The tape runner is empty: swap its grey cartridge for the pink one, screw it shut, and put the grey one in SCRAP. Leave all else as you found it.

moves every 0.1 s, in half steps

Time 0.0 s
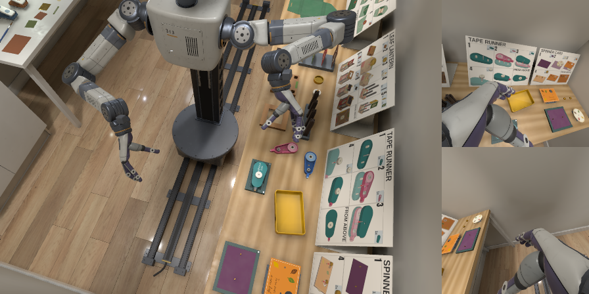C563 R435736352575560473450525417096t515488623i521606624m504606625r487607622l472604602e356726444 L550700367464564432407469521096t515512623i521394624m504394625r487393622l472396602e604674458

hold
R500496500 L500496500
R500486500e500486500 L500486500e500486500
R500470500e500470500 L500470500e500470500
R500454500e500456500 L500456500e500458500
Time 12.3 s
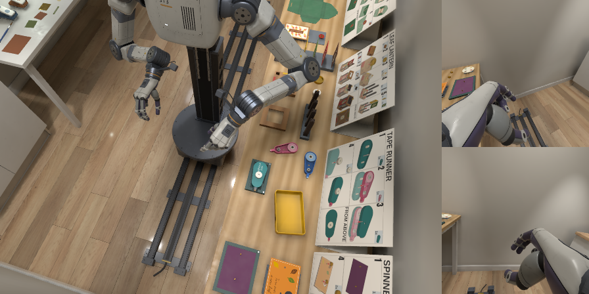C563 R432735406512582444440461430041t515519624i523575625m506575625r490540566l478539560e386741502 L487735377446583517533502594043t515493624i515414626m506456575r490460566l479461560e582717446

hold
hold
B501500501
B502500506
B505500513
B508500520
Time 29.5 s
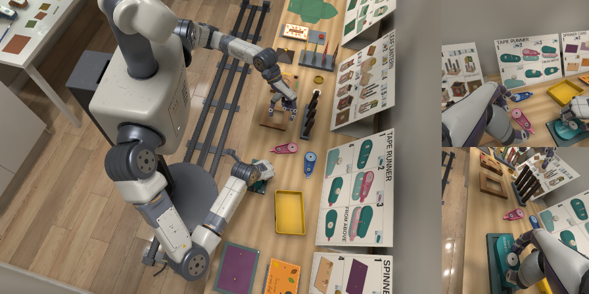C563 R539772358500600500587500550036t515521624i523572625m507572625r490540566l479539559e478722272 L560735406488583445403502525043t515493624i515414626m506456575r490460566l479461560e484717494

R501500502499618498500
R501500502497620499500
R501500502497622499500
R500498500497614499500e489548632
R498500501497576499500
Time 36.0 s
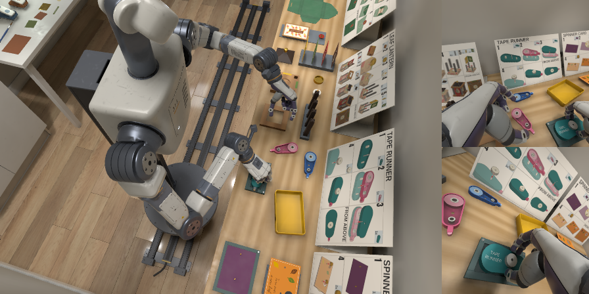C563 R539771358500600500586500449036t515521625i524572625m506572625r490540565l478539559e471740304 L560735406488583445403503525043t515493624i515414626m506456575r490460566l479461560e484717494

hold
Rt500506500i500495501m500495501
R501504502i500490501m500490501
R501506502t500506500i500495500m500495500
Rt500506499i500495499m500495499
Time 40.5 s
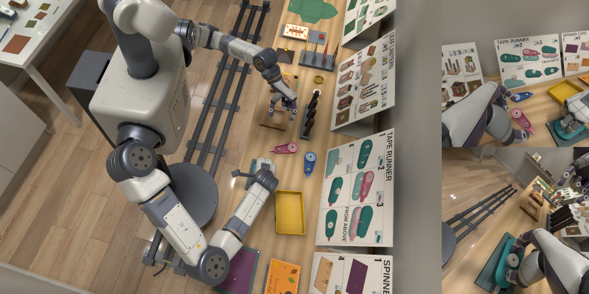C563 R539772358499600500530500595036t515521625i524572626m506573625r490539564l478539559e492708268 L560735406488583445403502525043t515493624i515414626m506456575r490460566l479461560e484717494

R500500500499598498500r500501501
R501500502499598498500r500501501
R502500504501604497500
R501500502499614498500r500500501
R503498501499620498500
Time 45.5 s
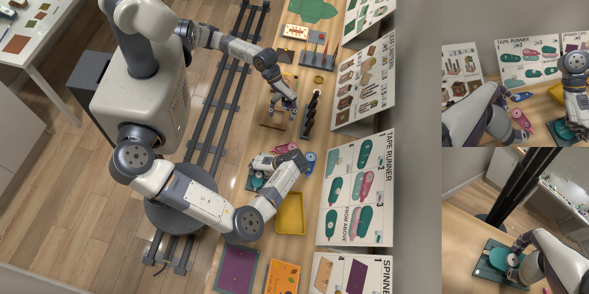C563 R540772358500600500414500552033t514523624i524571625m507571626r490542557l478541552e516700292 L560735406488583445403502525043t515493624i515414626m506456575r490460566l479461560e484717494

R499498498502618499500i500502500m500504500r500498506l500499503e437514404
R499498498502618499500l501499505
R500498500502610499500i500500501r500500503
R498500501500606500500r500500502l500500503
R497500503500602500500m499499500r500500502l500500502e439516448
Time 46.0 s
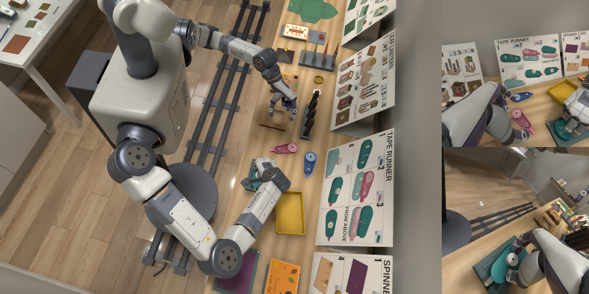C563 R540772358499600499495501600037t515521624i524572626m507573626r490540563l478540558e501702271 L560735406488583445403503525043t515493624i515414626m506456575r490460566l479461560e484717494

R497500503502598499500r500500502e421554470
R497500503501598497500r500500502e403586493
R498500501499602498500i500500499r500500502l501500501
R500500500499604498500
R503500501499610498500l500499501
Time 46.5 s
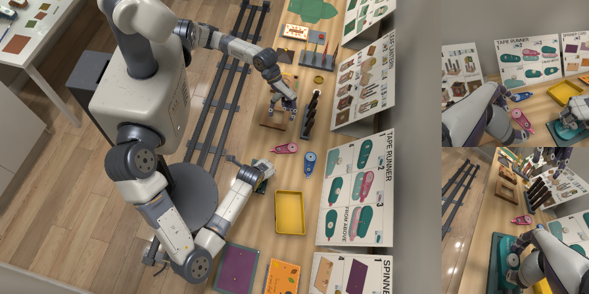C563 R539772358499600500573501568036t515521624i524572625m506572626r490540566l479540559e481719270 L560735406488583445403503525043t515493624i515414626m506456575r490460566l479461560e484717494

R503500501498616496500
R501498502498620496500
R500498500499620498500
R499498503497622499500
R499500503497616499500e495544630
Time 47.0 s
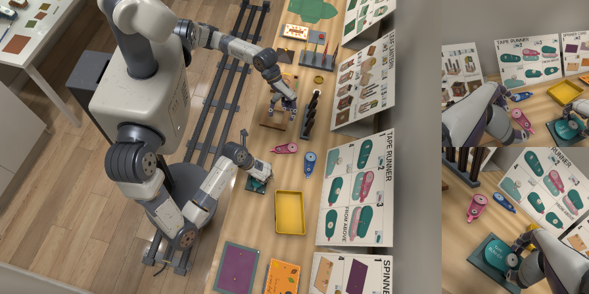C563 R539772358500600501596500472036t515521624i524572625m506572626r490540566l478539560e468739295 L560735406488583445403503525043t515493624i515414626m506456575r490460566l479461560e484717494

R499500503497578499500
R500500500497534499500
R499500498
hold
R500500500498500501500
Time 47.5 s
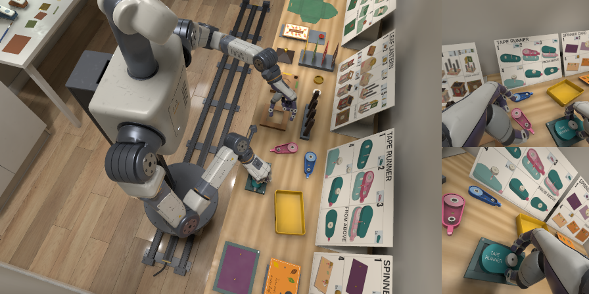C563 R539772358501600500586500449036t515521624i524572625m506572626r490540566l478539560e468742306 L560735406488583445403503525043t515493624i515414626m506456575r490460566l479461560e484717494

R501500502
hold
Rt500511500i500490500m500494500
R500502500
R502504499t500505500i500496500m500494500
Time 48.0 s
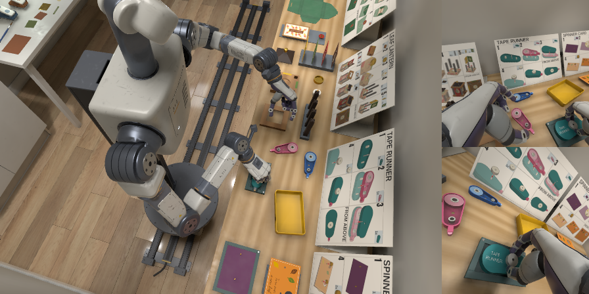C563 R540772359500600500586500449023t515528625i524565626m506567626r490540566l478539560e468742306 L560735406488583445403503525043t515493624i515414626m506456575r490460566l479461560e484717494

Rt500499500i500501500m500494500
R500504500500494500500t501506498i499497499m500498499r500500499l501500499
R500502500500484500500t501513497i499494499m500497498r500500497l501500497
R500502500500470500500t501510497i499495499m500498498
R500502500500458500500t501510498m500497499r500500497l501500497e507486447
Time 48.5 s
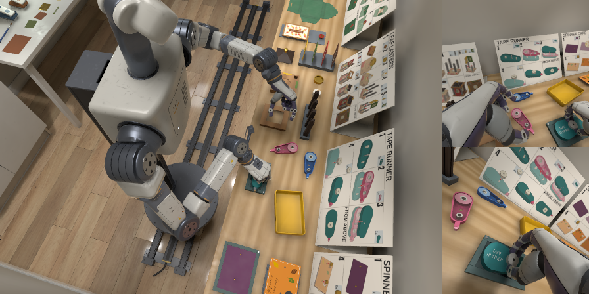C563 R540772359500600499593500462021t515529624i523565625m506565625r490540563l479539557e468741303 L560735406488583445403503525043t515493624i515414626m506456575r490460566l479461560e484717494

R502500499500440500500t501511497i499494498m500496498r500500497l501501497
R502502499501416502500t500513496i499493498m500495498r500500497
R502500499501396502500t500514496r500500497l500500498
R500500500503388501500t500515496i499493498r500501497l500500498e535428388
R500500500502388499500l500500498
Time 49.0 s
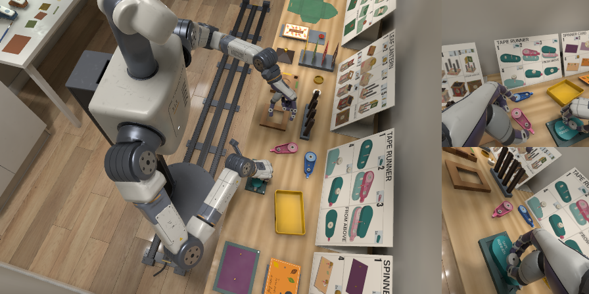C563 R540772359500600499592500540020t516529624i523565625m506564624r490540559l479540553e473730280 L560735406488583445403503525043t515493624i515414626m506456575r490460566l479461560e484717494

R501500497502390499500r500501498l500501498
R502500499503392501500
R502500499501396502500
R502500499501400502500i499492498r500501499l500501499
R502502499501404502500
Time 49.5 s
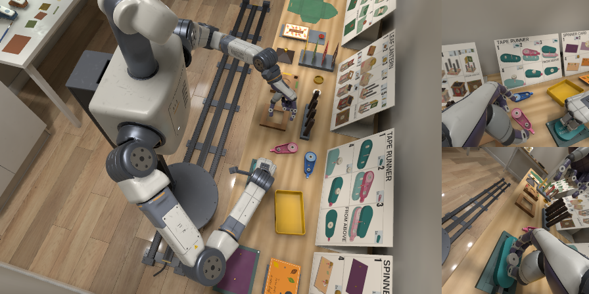C563 R540772358501600499525501597020t515530624i523565625m506565625r490541557l478541551e490710268 L560735406488583445403502525043t515493624i515414626m506456575r490460566l479461560e484717494

R500502500503404501500
R500502500501398502500m500494498r499501499l500501500
R500500500501394502500
R501496502501424502500e550488548
R501494502501464502500
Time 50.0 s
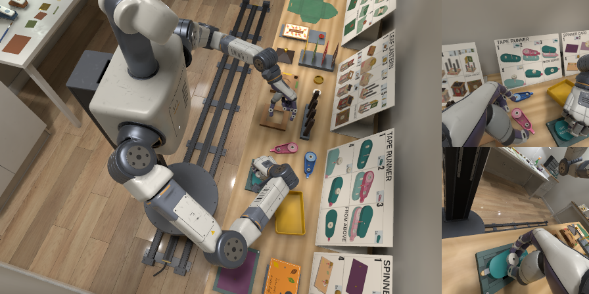C563 R540772358501600500452500588020t515530624i524565625m506565625r490542556l478542551e504705277 L560735406488583445403502525043t515493624i515414626m506456575r490460566l479461560e484717494

R500494500t500512497m500495499
Rt499509497i499494498m500497499
Rt500509498
hold
hold
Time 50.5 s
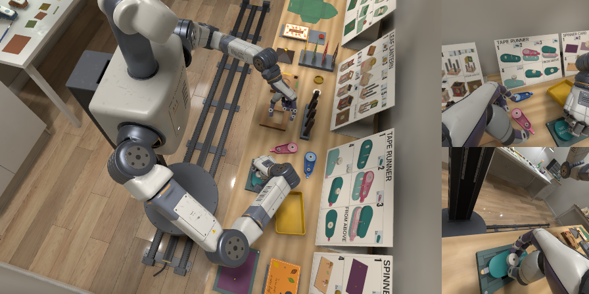C563 R540771358500600500450500587021t514529624i523565625m506565625r490542556l478542551e506704278 L560735406488583445403503525043t515493624i515414626m506456575r490460566l479461560e484717494

R499468498 L488518473
R498440490499502498500 L474534442
R496438458498514495500 L464548415
R490462424497528493500t502511497m500496499 L460554406
R487484403497542488500e426468408 L458558403
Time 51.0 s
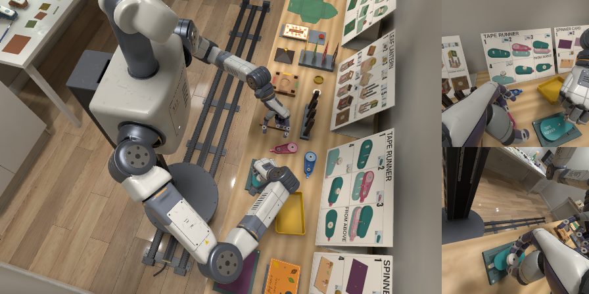C563 R539760348504600498462503593020t514530624i523565625m506565625r490542556l478542551e501699268 L553745389488583445403502525043t515493624i515414626m506456575r490460566l479461560e482727484

R488498400495550485500t502512497i499494499m500495499 L458558403
R486506401495558480500 L459558404
R487508403497566475500t502513496i499492498m500494498 L459560409
R486508405502572471500t502514496 L463562418
R487506407505576467500 L468566429
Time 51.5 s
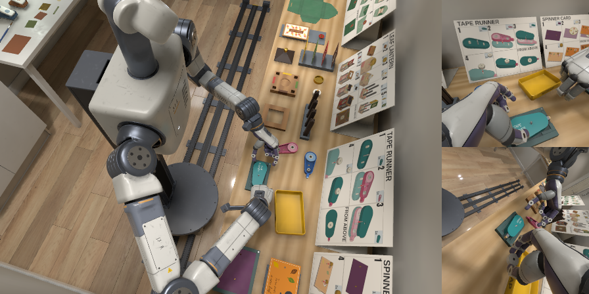C563 R536762323521597490519506598020t514530624i524565625m506565625r490542556l478542551e475691247 L543761366488583445403502525043t515493624i515414626m506456575r490460566l479461560e475739464

R486506416508572468500 L479562453
R489506426508562470500 L491554480
R491506432509558472500 L498548496
R493506431511554471500 L500540500
R490506430512550473500 L500532500
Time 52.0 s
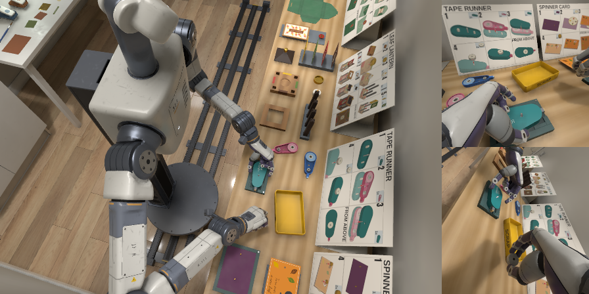C563 R534763304538591482565487575020t514530624i524565625m506565625r490542556l478542551e448689242 L541773362488583445403502525043t515493624i515414626m506456575r490460566l479461560e470742458

R490508425512546473500 L499522498
R491508421512544473500e427508509 L500514500
R491508416513542475500
R493506422513538476500
R494508433512534479500
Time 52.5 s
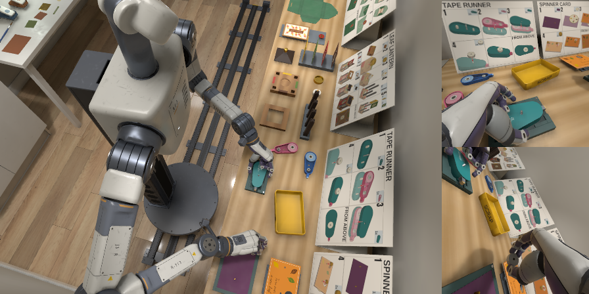C563 R533764284549584477582464545020t514530624i524565625m506565625r490542556l478542551e430691244 L541775362488583445403502525043t515493624i515414626m506456575r490460566l479461560e470742458

R494506459507520486500
R496502482
R501500497499502498500
hold
hold
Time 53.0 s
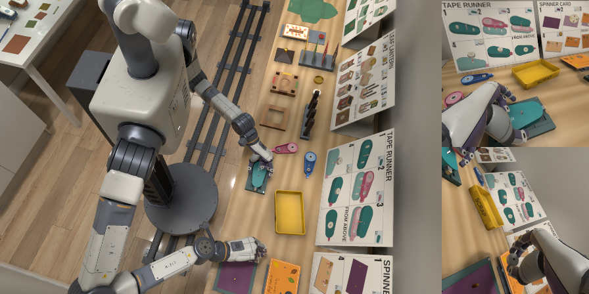C563 R532764280551582475583460539020t514530624i524565625m506565625r490542556l478542551e424694247 L541775362488583445403502525043t515493624i515414626m506456575r490460566l479461560e470742458

L499502503500498500500t500490500i500510500
L499504507503496501500t500488500i500511500
Lt500489500i500510500
L501500502500498500500t500498500i500502500m500500499l500500499
Lt500494499i501507499m500500497r500499498l500500498
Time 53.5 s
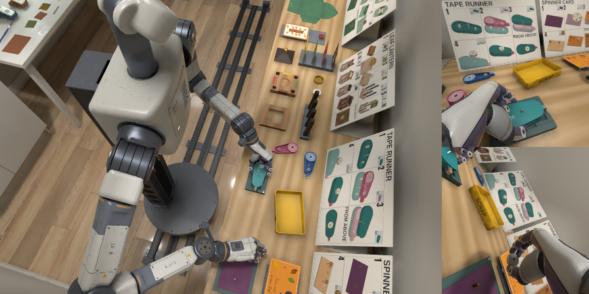C563 R532764280551582475583460539020t514530624i524565625m506565625r490542556l478542551e424694247 L541776362489583445403502523031t515486625i515422626m506456574r490460566l479461559e469742458

R500500500 Lt500489498i501511498r500500497l501500497
Lt500488498m500500497r500500497
Lt500485498i501513498m500500497r500500497l501499497
Lm500500497r500500497
L501494502m500500497r500500497l500500498
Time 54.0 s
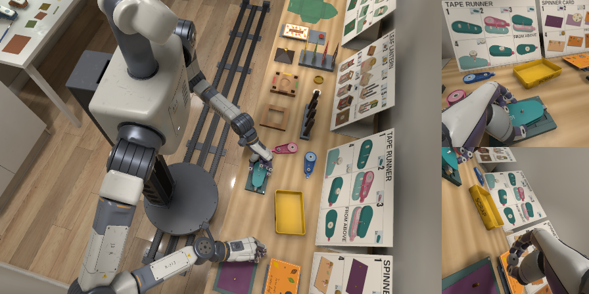C563 R532764280551582475583460539020t514530624i524565625m506565625r490542556l478542551e424694247 L541776362489583445403502523030t515485624i516423625m506456569r491460561l479460555e468742458

L501480502m500500497r500500497l500500498
L501466502
L498462501m500500497r499499497l500499498
L496460491
L492460473m500500497l500499498
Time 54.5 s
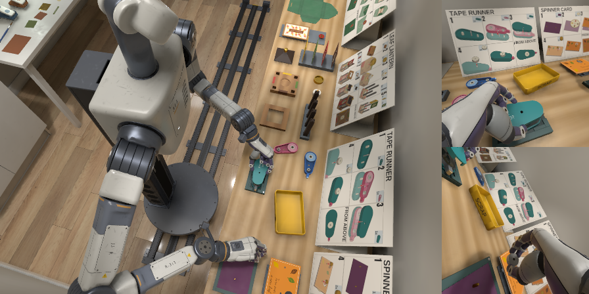C563 R532764280551582475583460539020t514530624i524565625m506565625r490542556l478542551e424694247 L540767362489583445403502523030t515485624i516423625m506456565r490459557l479460552e469742457

L486466445
L478482418t502486498m500499499r500498499l500499499e507514433
L473498400e525510434
Rt503513496i499491497 L470508395501500502500e545504444
L472516394e553502447
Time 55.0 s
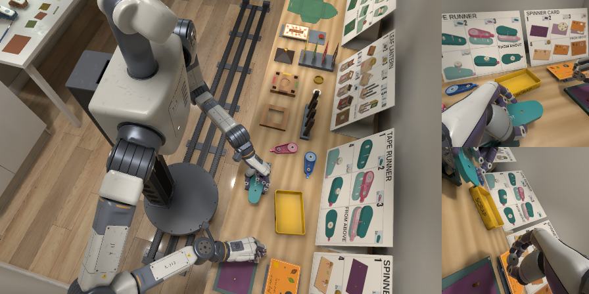C563 R532764280551582475583460539020t515530624i524564625m506565625r490542556l478542551e424694247 L534765340489583446403501523030t516485624i516423625m506455563r490457556l478458551e474745443

L473520396e531502433
L473530407e505502429
L478542427
L485550452
L494550481
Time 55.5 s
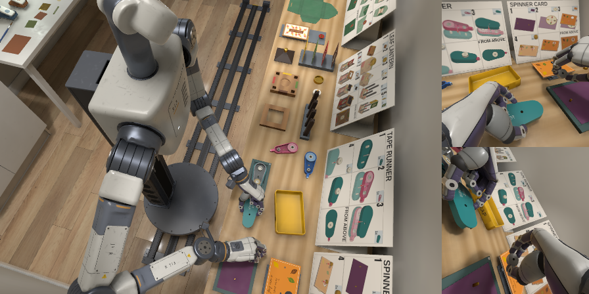C563 R532764280551582475583460539020t515530624i524564625m506565625r490542556l478542551e424694247 L529775321488583446403501523030t516485624i516423625m506455563r490457556l478458551e477745428

L498542496
L502532504
L501520502
hold
hold
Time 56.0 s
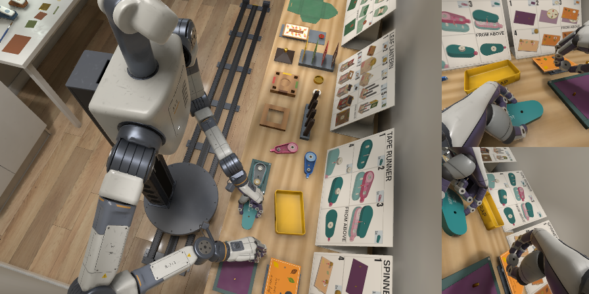C563 R532764280551582475583460539020t515530624i524564625m506565625r490542556l478542551e424694247 L529781321488583446403501523030t516485624i516423626m506455563r490457556l478458551e475745428

hold
Lt501489499i501510499
L500498500t500496500i500503500
Lt500501500i500499500
Lt500503500i500497500
Lt500505500i500495500
Lt500505500i500495500m500501505r500500503l500501504
Lt500503500m500500506r500501504l500501503
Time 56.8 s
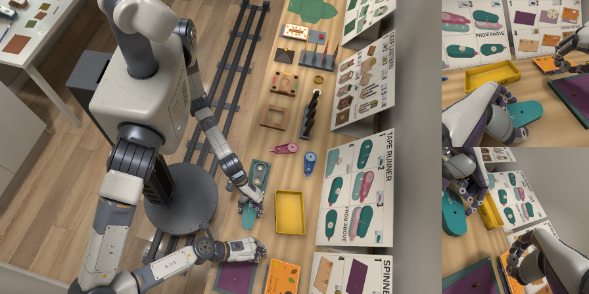C563 R532764280551582475583460539020t515530624i524564625m506565625r490542556l478542551e424694247 L529781321488583446403501522038t515490624i515417626m506456564r490457557l478459552e475745428

Lt500501500m500500506r500502507l501502506
Lm500500506l500501503
L500482500r500499503l500500503
L500452500m500500503r500500502l500500502
L506430517r500500502
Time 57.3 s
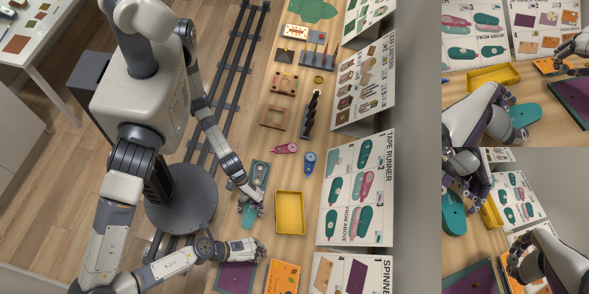C563 R532764280551582475583460539020t515530624i524564625m506565625r490542556l478542551e424694247 L529777321489583446403501522040t515491624i515416626m506456573r490459564l478460558e475745428

L512432547e522500538
L522452578504502498500r500501501l501500501
L527472598505502498500
Rt501513496 L530490605508502499500
L529496608508500499500
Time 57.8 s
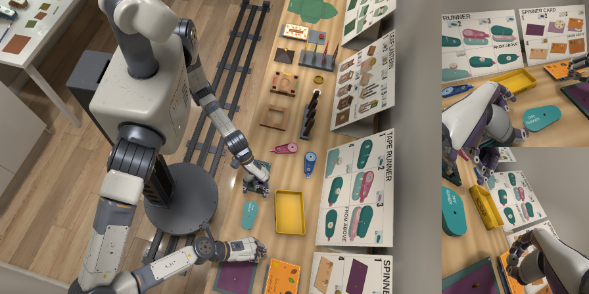C563 R532764280551582475583460539020t515530624i524564625m506565625r490542556l478542551e424694247 L535766340489585449403502523040t515491624i515416626m506456574r490460566l479461559e480744444

L529502603507500497500
L527512598505500498500e508474591
L522526578
L514542551
L506548524
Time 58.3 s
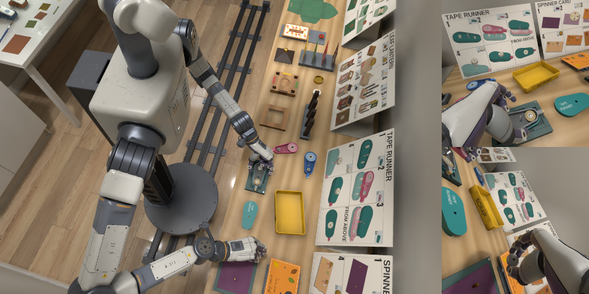C563 R532764281551582475583460539020t515529624i524564625m506565625r490542556l478542551e424694247 L540770362491587452403502523040t515491624i515416626m506456574r490460566l479461559e480739463

L501544508
L500528500
hold
hold
hold
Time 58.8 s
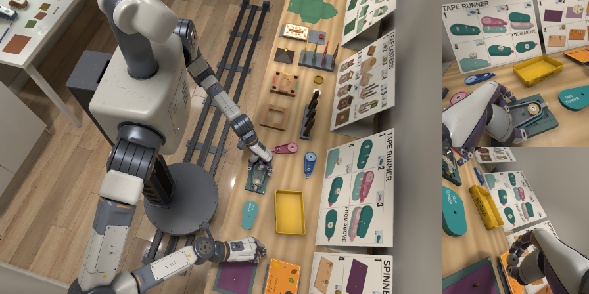C563 R532764280551582475583460539020t515529624i524564625m506565625r490542556l478542551e424694247 L541777363491587452403502523040t515491624i515416626m506456574r490460566l479461559e479739463

hold
L500502500502502499500t500488500i500511500
L500504500
Lt500489500i500512500
Lt500503500
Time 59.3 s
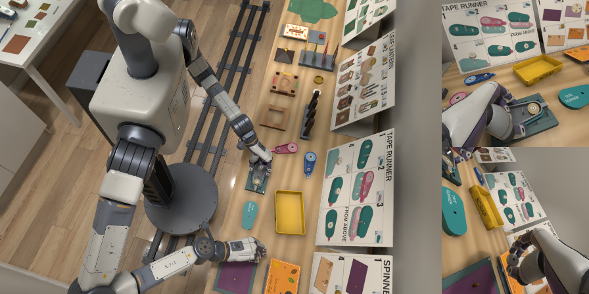C563 R532764280551582475583460539020t515529624i524564625m506565625r490542556l478542551e424694247 L541777363490587452403503524026t516482625i515426626m506456574r490460566l479461559e479739463

Lt500499499i500504499
Lt500493499i501508498m500500498r500500498l500500498
Lt500488498i501508498m500500497r500500497
Lt500486498i501511498m500500497r500500497l501500497
Lt500486498i501512498m500500497r500500497
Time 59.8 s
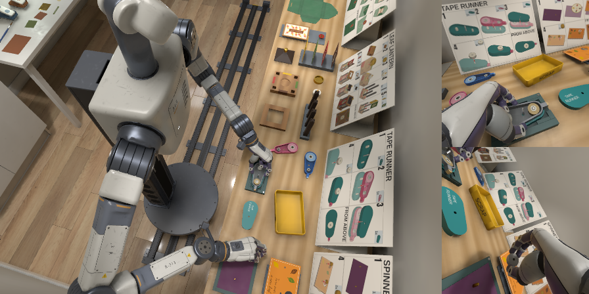C563 R532764280551582475583460539020t515529624i524564625m506565625r490542556l478542551e424694247 L541777363490587452403502524025t516482624i516428625m506456571r490460563l479461557e479739463

L500494500t500486498m500500497r500500497l501500498
L500480500t499490499i500509499m500500497r500500497l500500498
L503466501t499492499i500508499m500500497r500500497l500500498
L503460501t500495500i500506499m500500497r500499498l500500498
L502458499l500499499
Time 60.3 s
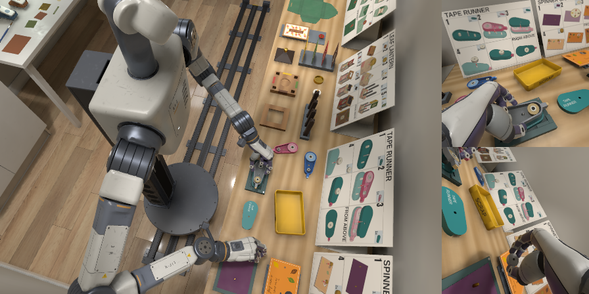C563 R532764280551582475583460539020t515529624i524564625m506565625r490542556l478542551e424694247 L541770363490587453403502524025t515482625i515428626m506456566r490460559l479460553e480739464

L502456495500498500500r499498499
L516456477500494500500
L534460449501492502500
L552472426501490502500e550514412
L561486411501488502500e556508400
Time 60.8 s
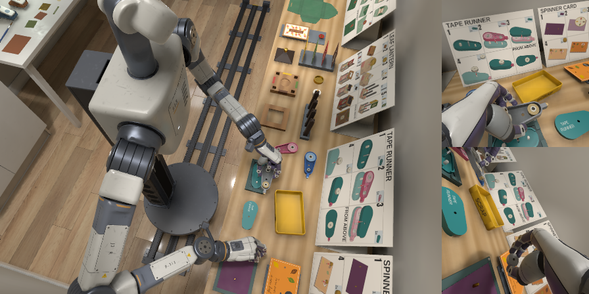C563 R532764280551582475583460539020t515529624i524564625m506565625r490542556l478542551e424694247 L549761352493587452402502518026t515483625i515428626m506456565r490458558l478459553e487741452

L565498407500486500500e568496403
L566500404502484499500t500492499i501507499e566490402
L565502407500486500500t500490498i501508498r500499499l500499499
L563506410500488500500t500489498i501510498m500499499
L551518424500490500500t501488498i502511498m500499498r500499498l500499498
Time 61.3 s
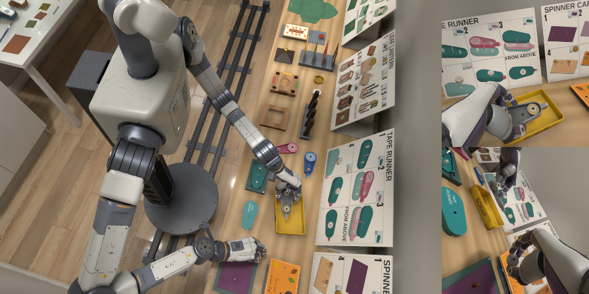C563 R532764280551582475583460539020t515529624i524564625m506565625r490542556l478542551e424694247 L565762329498588452400501507025t515482624i515428625m506455565r490458557l478458552e501739427

L539532445500492500500t501487498i502513498e520484443
L521534469e516486473
L510522489i501513497e510492493
Le503498501
Lt501491499i500509498m500500499
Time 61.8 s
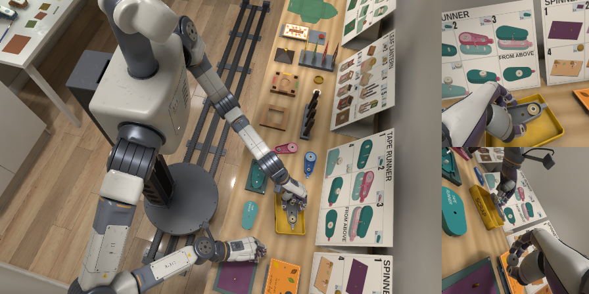C563 R532764280551582475583460539020t515529624i524564625m506565625r490542556l478542551e424694247 L569767323499588452400501504025t515482624i515428625m506455563r490457556l478458551e505736419

Lt501494499i500505499m500501500
L500504500m500501501r500500501l501501501
L500524500497498499500i501506499m500500502
L499546503495496498500m500500502r500501502l501501502
L499552503
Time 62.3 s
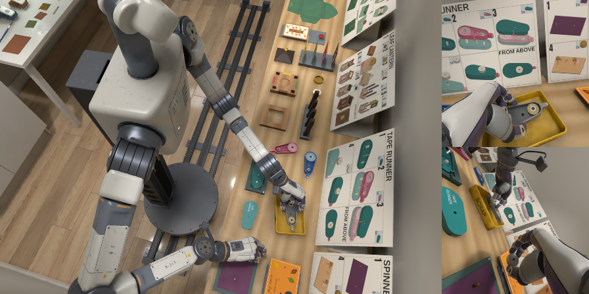C563 R532764280551582475583460539020t515529624i524564625m506565625r490542556l478542551e424694247 L569774323500587450400502502025t515482624i515428625m506456565r490458558l479459553e503737420

L500540500
L500530500e503500503
L500524500e510496507
L501514502
L500504500
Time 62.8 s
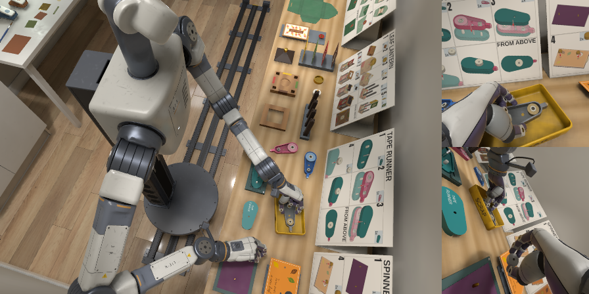C563 R532764280551582475583460539020t515529624i524564625m506565625r490542556l478542551e424694247 L569780323500586450400502502025t515482624i515428625m506456565r490458558l479459553e503737420

hold
hold
Lt500497500i500503500
L500498500t500499500i500500501
Rt503513496i498491497 Lt500502500i500498500
Lt500504500i500496500
